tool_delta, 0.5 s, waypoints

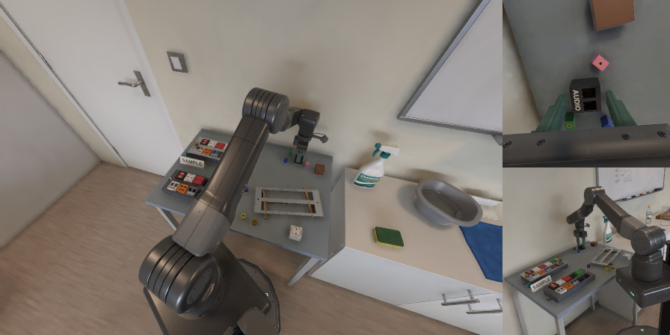R 249 696 665, 0 100 0, -34 0 -94, 56. Base. Head -43 50. Camera 737, 0 77 64, 100 0 0

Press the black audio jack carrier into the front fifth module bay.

R500499500500500500474 B500500500
